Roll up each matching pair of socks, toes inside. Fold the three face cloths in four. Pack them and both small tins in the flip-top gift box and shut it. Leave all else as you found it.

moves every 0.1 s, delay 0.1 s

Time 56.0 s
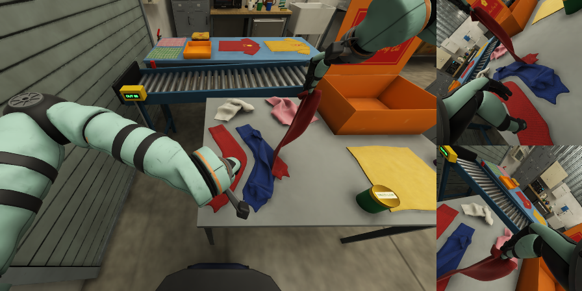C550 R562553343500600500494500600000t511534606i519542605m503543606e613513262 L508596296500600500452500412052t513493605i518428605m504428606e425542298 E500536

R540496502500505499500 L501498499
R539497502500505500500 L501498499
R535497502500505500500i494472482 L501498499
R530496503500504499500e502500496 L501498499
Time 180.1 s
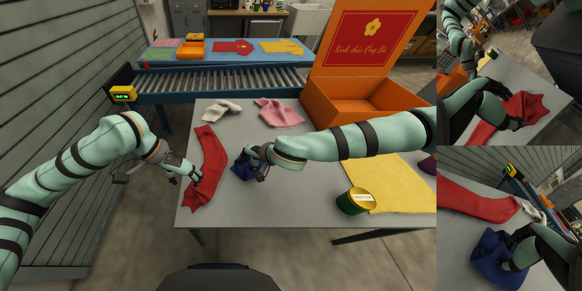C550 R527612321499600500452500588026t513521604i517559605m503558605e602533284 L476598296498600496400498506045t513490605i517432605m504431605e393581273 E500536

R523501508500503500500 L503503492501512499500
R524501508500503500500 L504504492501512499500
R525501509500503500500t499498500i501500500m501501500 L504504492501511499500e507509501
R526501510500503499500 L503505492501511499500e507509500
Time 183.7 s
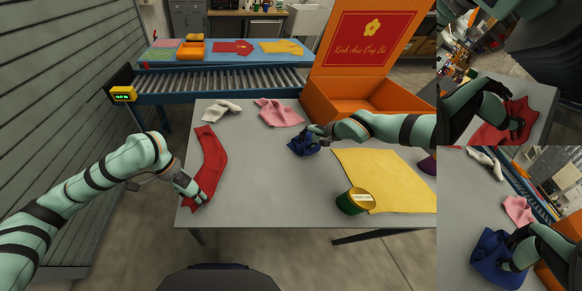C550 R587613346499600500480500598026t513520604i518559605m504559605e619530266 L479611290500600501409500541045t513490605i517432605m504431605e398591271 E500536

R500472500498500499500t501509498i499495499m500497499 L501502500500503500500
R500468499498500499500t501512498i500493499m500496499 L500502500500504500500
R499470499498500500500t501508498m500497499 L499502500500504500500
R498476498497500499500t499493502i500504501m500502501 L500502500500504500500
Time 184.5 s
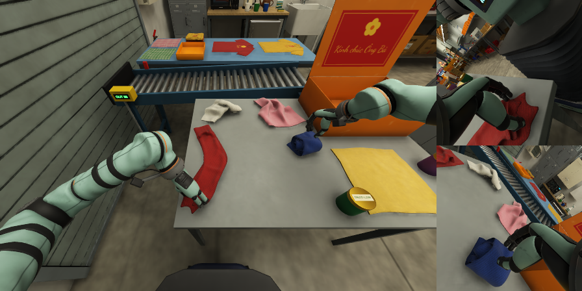C550 R585594343501600492478508597024t512522604i517558605m503558605e619522261 L479613290500600500414500551045t513490605i517432605m504431605e400591272 E500536

R466491466494491499500e499493497 L500501499501503500500
R464493463494491499500e498493498 L500501499501503500500
R466496465495491498500 L499501499500502500500
R468497469495491498500 L499501499
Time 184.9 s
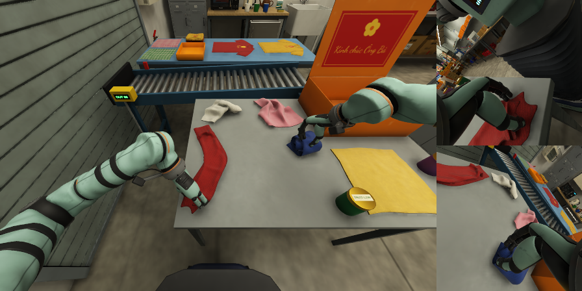C550 R571591329505599485466516593026t512520604i517559605m503559605e619519258 L479614290500600501416500555045t513490605i517432605m504431605e401592272 E500536

R471498473496492499500 L500500500500501500500
R473499476497493500500 L500501499
R474500478497493500500
R475500479498493499500 L499500499
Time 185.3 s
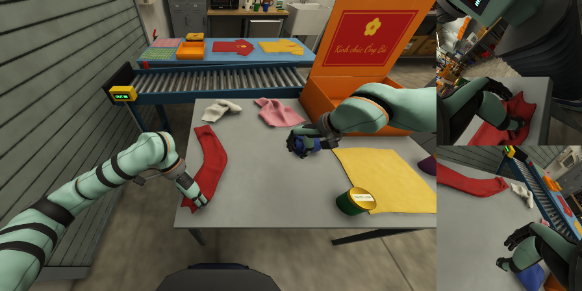C550 R560591318510598481457522588026t512520604i517559605m503559605e617516259 L479615290500600500417500556045t513490605i517432605m504431605e401592272 E500536

R477500480498493499500 L499501499e503505498
R480500482498494500500 L500501499
R483500486499495500500
R487500489499496500500
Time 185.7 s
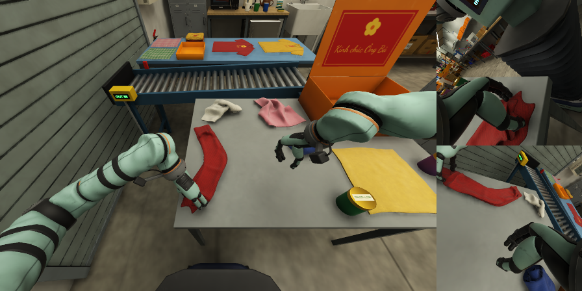C550 R549591308513597479447525581026t512520604i517559605m503559605e614515263 L479616290500600500417500556045t513490605i517432605m504432605e402593272 E500536

R493500493 L499500499
hold
Lm499499500
hold
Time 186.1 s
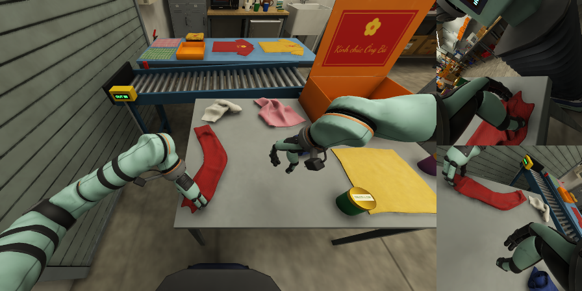C550 R546592306514597478445526579026t512520604i517559605m503559605e613514264 L479616290500600500417500556045t513490605i517432605m504432605e402593271 E500536

Lt500496500i500503500m500502500
Lt500495500i500505500m500505500
L500500500t500495500i500505500
Lt500495500i500505500m500504500
L500500499t500496500i500504501m500504501
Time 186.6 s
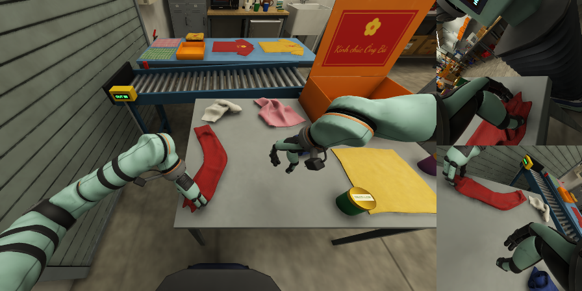C550 R546592306514597478445526579026t512520604i517559605m503559605e613515264 L479616290500600500417500556038t513486605i517436605m503435605e402593271 E500536

Lt500496500i500504501m500504501
L500501499t500495500i500505500m500504501
Li500507499m500505500
Lt500495499i500507499m500505500
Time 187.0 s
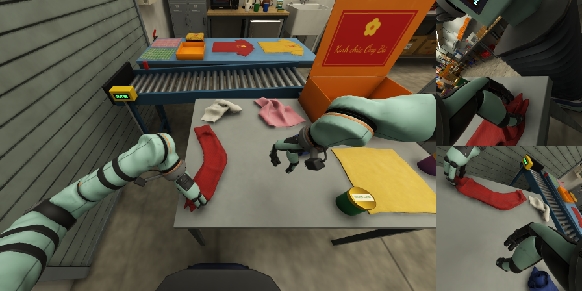C550 R546592306514597478445526579026t512520604i517559605m503559605e613515264 L480616290500600500417500556029t513482605i517441606m503439605e402593272 E500536

Lt500495500i500506500m500504501
L499500500t500495500i500504500m500504501
Lt500496500i500505500m500504501
L499501499t500495500i500505500m500505500
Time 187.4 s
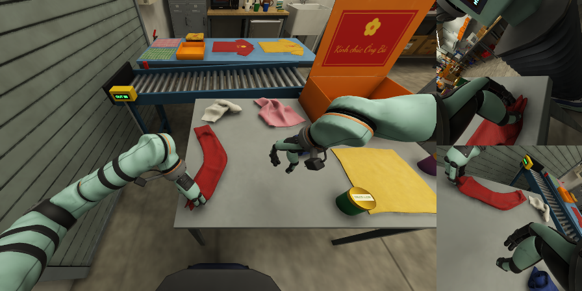C550 R546592306514597478445526579026t512520604i517559605m503559605e613515264 L479616290500600500417500556018t513477605i517448605m503445605e402593272 E500536

Lt500495500i500505500m500505500
Lt500494500i500505500m500504500
Lt500493500i500506500m500504501
Lt500493499i500506499m500505500
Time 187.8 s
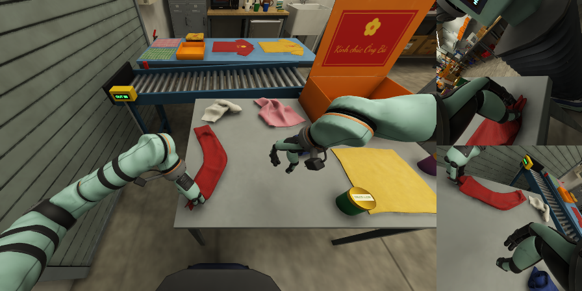C550 R546592306514597478445526579026t512520604i517559605m503559605e613515264 L479616290500600500417500556009t512474605i517453606m503450605e402593272 E500536

Lt501497499i500507498m500505500
L499501500t501487496i500508497m500503498
Lt503472488i498517492m501507496
Lt506459478i497525486m501512493
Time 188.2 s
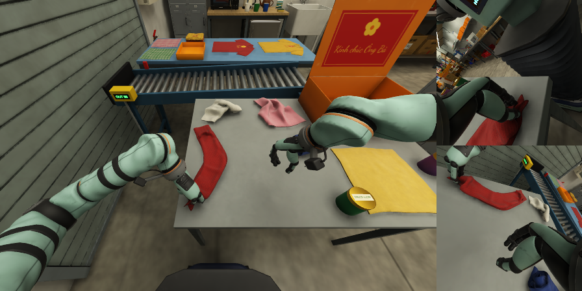C550 R546592306514597478445526579026t512520604i517559605m503559605e613515265 L479616290500600500417500556006t512474606i518457606m503453606e402593272 E500536

L500500499t507458474i496527483m501513493
Li496527484
hold
L500501499
Li496528483
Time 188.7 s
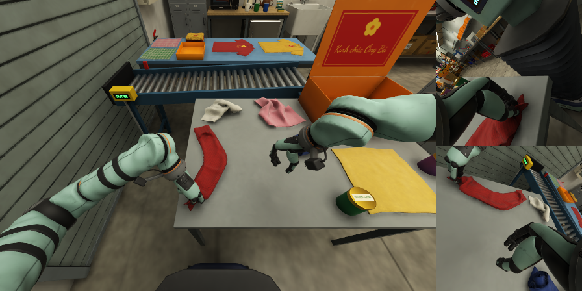C550 R546592306514597478445526579026t512520604i517559605m503559605e613515264 L479616290500600500417500556002t512470605i518457606m504454604e402593272 E500536

L500500499t506459475
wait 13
L500493498498499501500
L501487497496498502500
L502483496494498503500
L503480496493498504500
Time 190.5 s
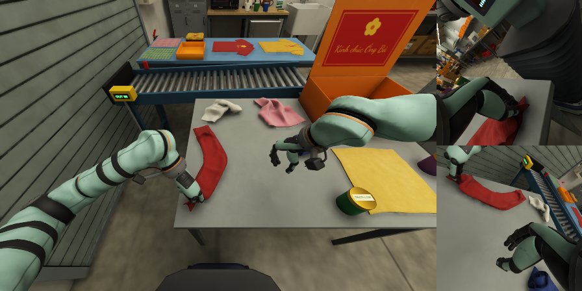C550 R546592306514597478445526579026t512520604i517559605m503559605e613514264 L480613289498600496416500555001t512470605i518457606m504454604e402591273 E500536

L503481497492498504500
L503484498492497504500
L504488501493496505500
L505491503493496505500
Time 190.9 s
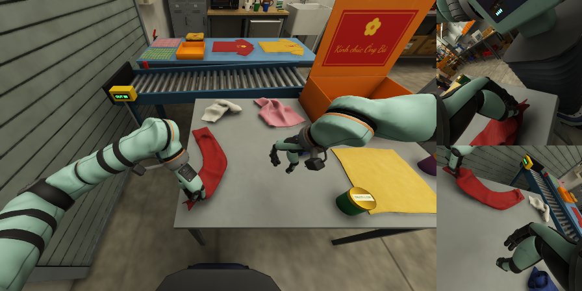C550 R546592306514597478445526579026t512520604i517559605m503559605e613515264 L481606288492599486414501552001t512470605i518457606m504454604e403583279 E500536

L506492506492495505500
L506493509492494506500
L507494511493493507500
L508495513493492507500
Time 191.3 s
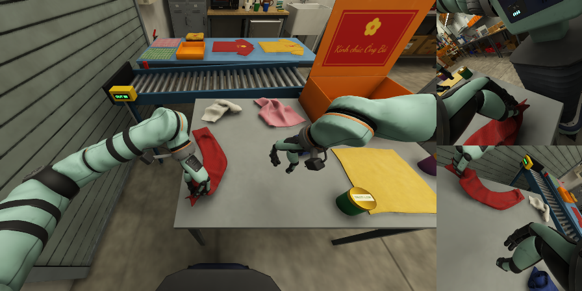C550 R546592306514597478445526579026t512520604i517559605m503559605e613514264 L483603291484595472410498544001t512470605i518457606m504454604e406578284 E500536

L508496513493493507500
L508498512494493507500
L508500513494493508500
L508502513493493508500
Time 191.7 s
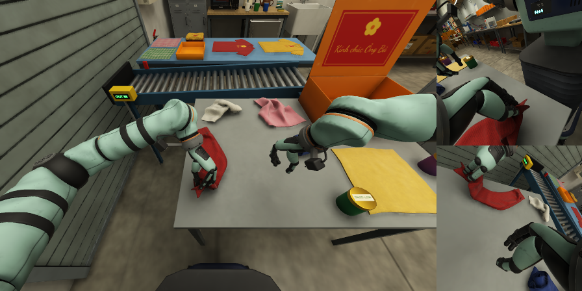C550 R546592306514597478445526579026t512520604i517559605m503559605e613514264 L487602297477589459406492534001t511470605i518457606m504454604e412573289 E500536

L508504513493492509500
L507505515493493509500
L508506514494494508500m500513493
L508508513495495508500
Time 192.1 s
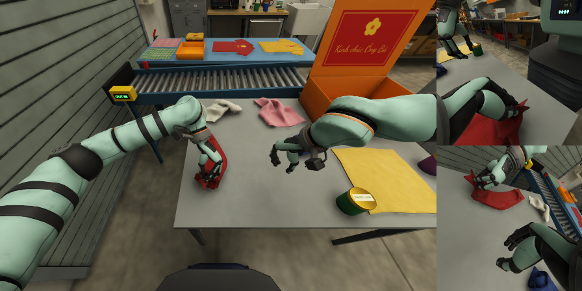C550 R546592306514597478445526579026t512520604i517559605m503559605e613514264 L490603303472581448405484526001t511470605i518458606m504454604e420570293 E500536

L507511513495496507500
L506512512495497505500
L505512510496498504500
L504510508498499503500
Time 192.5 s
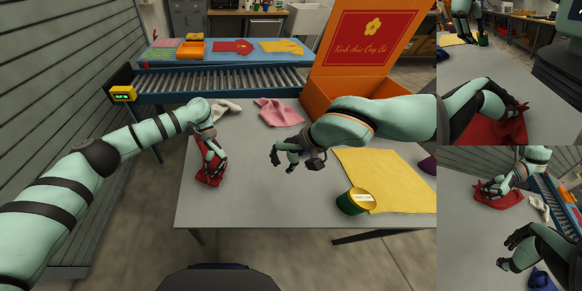C550 R546592306514597478445526579026t512520604i517559605m503559605e613514264 L494609309467571438406475522001t510470605i518458606m501455604e430569296 E500536

L502505504
L500501500m503512494
L499500499500500500500
hold
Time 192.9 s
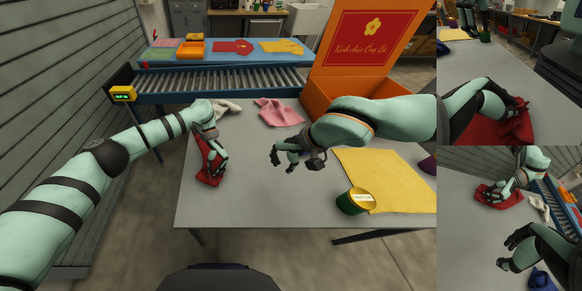C550 R546592306514597478445526579026t512520604i517559605m503559605e613514264 L495611311466570437406474522001t511470605i518458605m506454605e435569296 E500536

Lt508459475
hold
hold
L499499498
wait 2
L501498502501499501500
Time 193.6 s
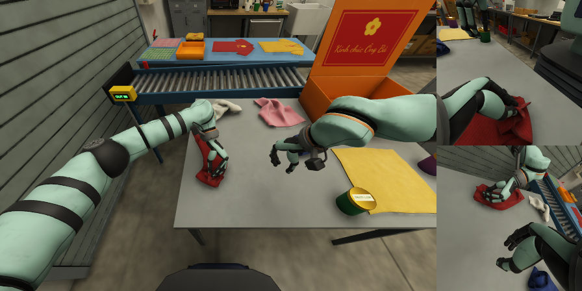C550 R546592306514597478445526579026t512520604i517559605m503559605e613514264 L495611311465569437406473522000t509468604i518459605m508454605e435569296 E500536

L502497505
L503497505501499501500
L503498505501499501500
L502498503501499501500
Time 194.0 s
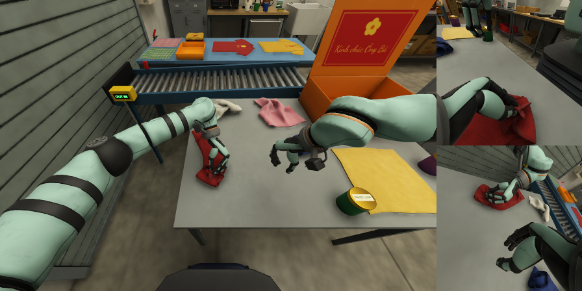C550 R546592306514597478445526579026t512520604i517559605m503559605e613514264 L496611313465570437406472520000t509468604i518459605m508454605e437568296 E500536

hold
hold
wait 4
L499498500t508470484i497517490m496509494
Lt505493496i499494500m496497498
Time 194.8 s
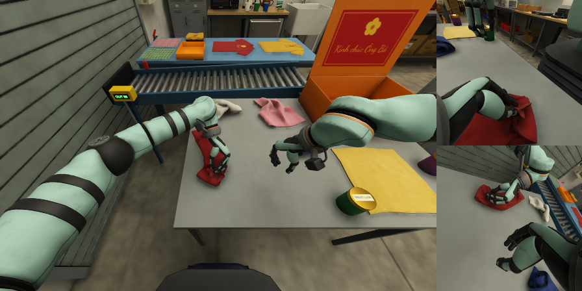C550 R546592306514597478445526579026t512520604i517559605m503559605e613514264 L496611314465570437406471520000t509468604i518459605m508453605e438568297 E500536

L500498500t504513500i500480501m498486500
L500497500t505518501i500478500m498484500
L500497500501500499500t503521501i499480499m499486501
L500497500t501510500i499491499m499494500
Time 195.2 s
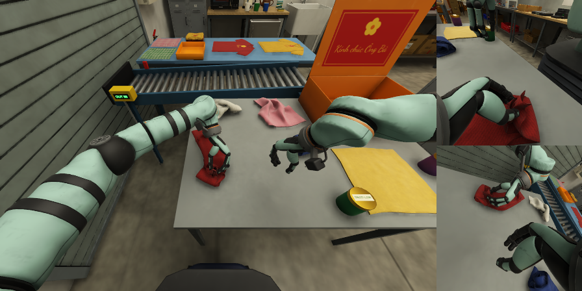C550 R546592306514597478445526579026t512520604i517559605m503559605e613514264 L497610315465570437406471520014t512473604i518447606m504445605e439567297 E500536

L500497500t500502500i500499500m500499500
hold
L500498500
hold
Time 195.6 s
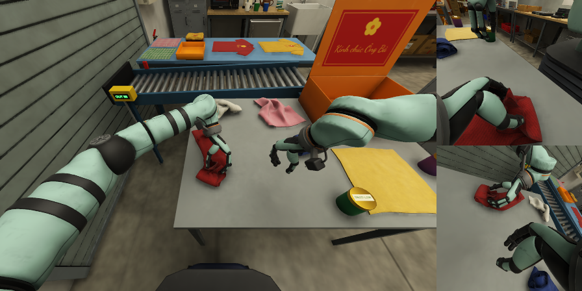C550 R546592306514597478445526579026t512520604i517559605m503559605e613514264 L497610315466570438406471519037t513486605i518436605m503436605e439567297 E500536

hold
L499498499
hold
hold
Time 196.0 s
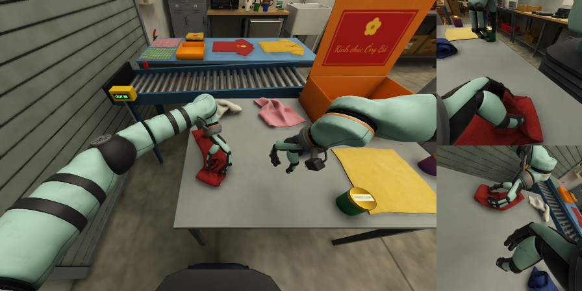C550 R546592306514597478445526579026t512520604i517559605m503559605e613514264 L497610316466570438406471519036t513485605i518436605m504436605e440567297 E500536

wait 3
L500492501504498500500
L501485504508496500500
L502481505511494500500
L502480506512493499500
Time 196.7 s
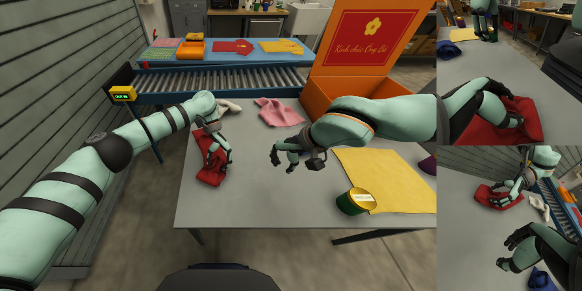C550 R546592305514597478445526579026t512520604i517559605m503559605e613514264 L498607317467574441406470515036t513485605i518436605m504436605e438565297 E500536

L501482504511493500500
L500484502510492500500
L499488500510492500500
L498492498509491500500
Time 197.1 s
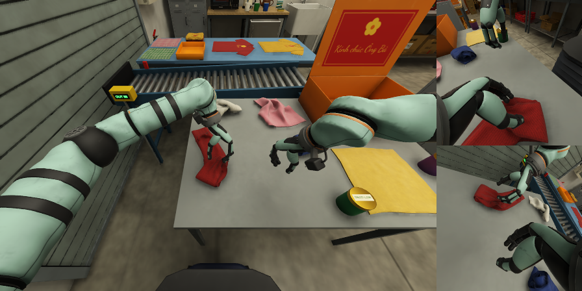C550 R546592306514597478445526579026t512520604i517559605m503559605e613514264 L499600319473583451405469499036t513485605i518436605m504436605e431561298 E500536

L497493496509489501500
L496493494509489501500
L494493493509488501500e481501495
L494494492509487500500e481500494
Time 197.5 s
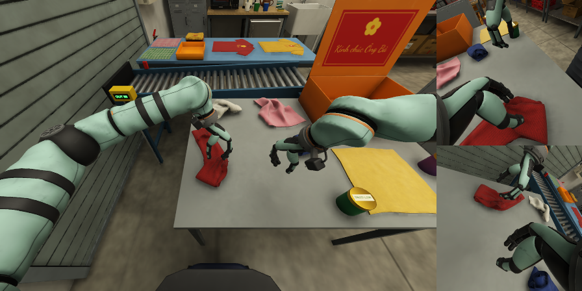C550 R546592306514597478445526579026t512520604i517559605m503559605e613514264 L498597319479589460407469480036t513485605i518436605m504436605e422559296 E500536

L493495492509487500500e481497494
L493495491509486501500
L493495490508486501500
L493495491508486501500
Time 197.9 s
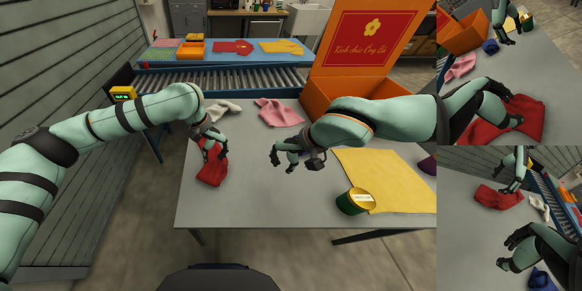C550 R546592306514597478445526579026t512520604i517559605m503559605e613515264 L496596316485594469413472460036t513485605i518436605m504436605e414557294 E500536

L493495491508487501500
L493495491508488501500
L493496491507488501500
L494497491506489500500
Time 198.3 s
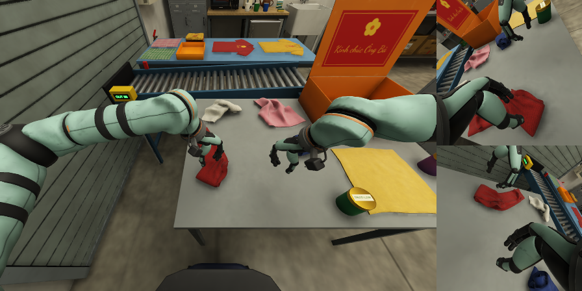C550 R546592306514597478445526579026t512520604i517559605m503559605e613515264 L493595313489597478424478439036t513485605i518436605m504436605e408554292 E500536

L495497492505490500500
L495497494505491501500
L496497495504493501500
L497497495503495500500
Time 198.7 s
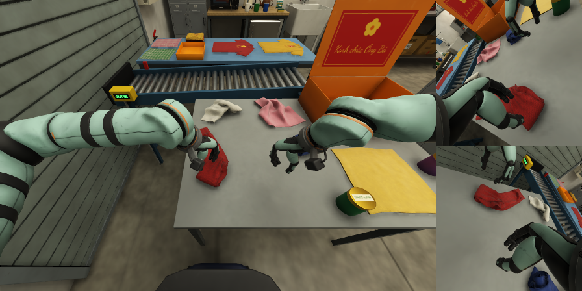C550 R546592306514597478445526579026t512520604i517559605m503559605e613515264 L491594310492599486437484424036t513485605i518436605m504436605e405551291 E500536

L498498497502497500500
hold
hold
L501499501500504500500t500502500i500497500m500498500
